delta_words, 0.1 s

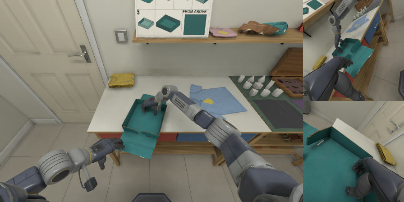R -9 624 499, 3 100 -1, -93 3 36, 54, tips 15 13 124, 21 84 125, 4 81 125, -12 81 122, -27 83 109. L -176 564 197, 5 100 7, -62 9 -78, 96, tips 15 12 123, 21 -105 124, 4 -106 125, -13 -106 121, -28 -103 103. Base. Head 0 46. Camera 1443, 0 72 70, 100 0 0

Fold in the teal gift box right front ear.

R right 4 down 11 near 2 tipnear 1 tipright 2 close 4t501500500i501490500m500500501r500500500l500500499 L away 1t500500500i500499500m500500500r500500501l500499500 B500500500 E500499
